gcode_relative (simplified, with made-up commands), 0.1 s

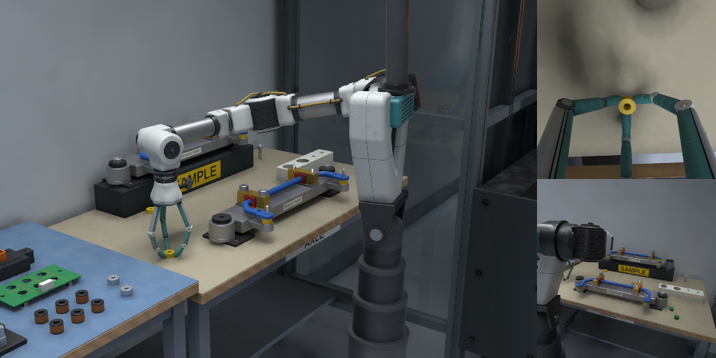R 530 185 833, 0 0 -100, -72 70 0, 21, tips 0 -16 199, 15 9 200, -15 9 199. Base. Camera -466 1726 1648, 40 -86 -32, -91 -42 0

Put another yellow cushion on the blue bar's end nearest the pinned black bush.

G91 G1 X0.0 Y0.0 Z0.0 A0.0 B0.0 C0.0 S6.6
